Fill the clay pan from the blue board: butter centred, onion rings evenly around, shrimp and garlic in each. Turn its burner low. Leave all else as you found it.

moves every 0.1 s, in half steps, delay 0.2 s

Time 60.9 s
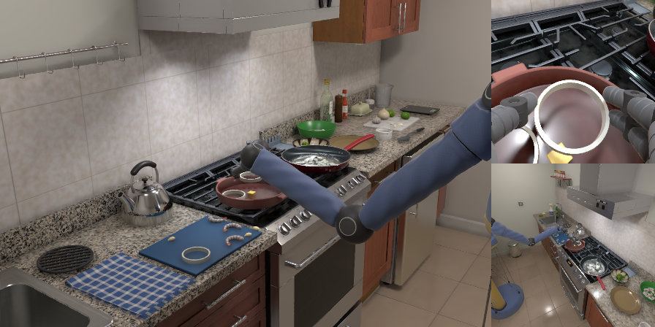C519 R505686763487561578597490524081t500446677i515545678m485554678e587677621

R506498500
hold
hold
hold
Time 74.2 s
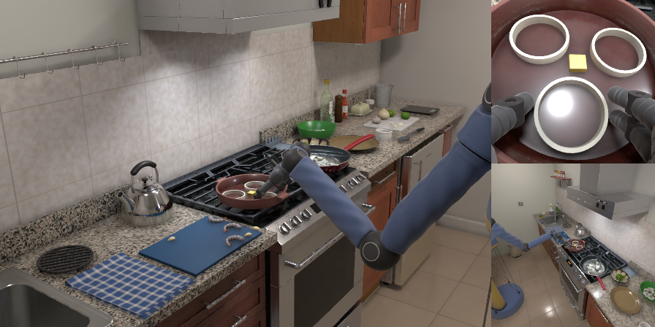C519 R519698738453577544561492579093t500440677i515552678m485558678e603693608

hold
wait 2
R503490499e489490500
R503478499e489476500
R503462497e493462501
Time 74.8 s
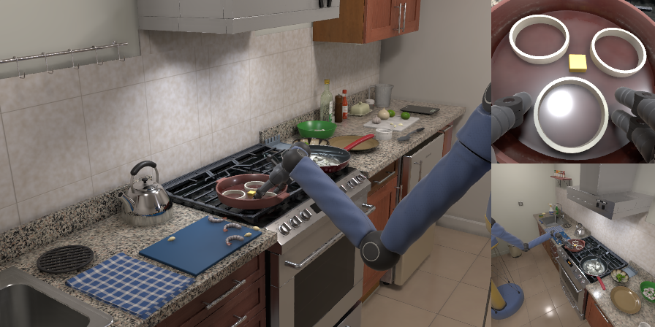C519 R519698738453577544561492579098t500439677i515559678m485560678e603693608

R503448497e495454507
R503442497e497454512
R503452499e495454507
R503456499e493452501
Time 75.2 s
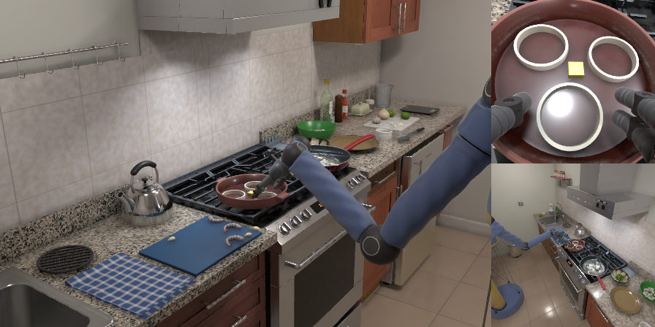C519 R519691738453577544561492579098t500439677i515559678m485560678e603688609

R501456498e490452498
R503458497e488452493
R503472497e484456485
Re487474488
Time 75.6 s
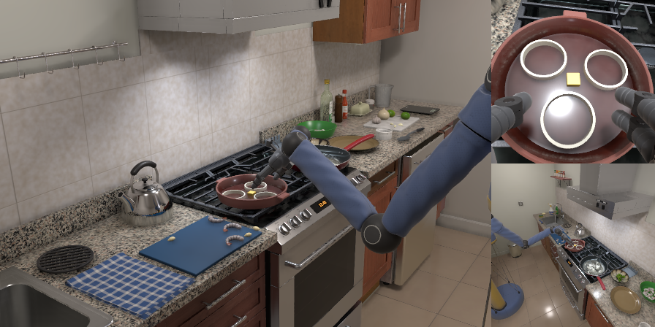C519 R518682738453577544561492579098t500439677i515559678m485560678e603679610

hold
hold
hold
hold
